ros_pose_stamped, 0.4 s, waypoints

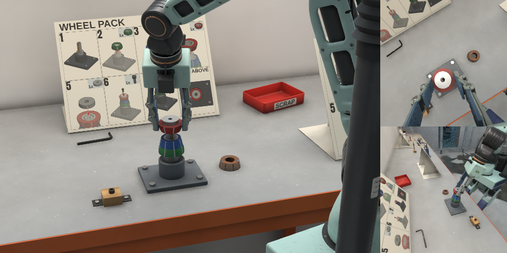R 493 151 150, 30 -18 -94, -50 -87 0, 51. Camera -646 710 734, 80 -43 -43, -47 -88 -1
pose: {position: {x: 0.4934, y: 0.1512, z: 0.1496}, orientation: {x: 0.951, y: -0.253, z: 0.172, w: 0.049}}
gripper: {position: 0.0510}

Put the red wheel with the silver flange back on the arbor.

pose: {position: {x: 0.4934, y: 0.1512, z: 0.1396}, orientation: {x: 0.950, y: -0.255, z: 0.172, w: 0.045}}
gripper: {position: 0.0413}
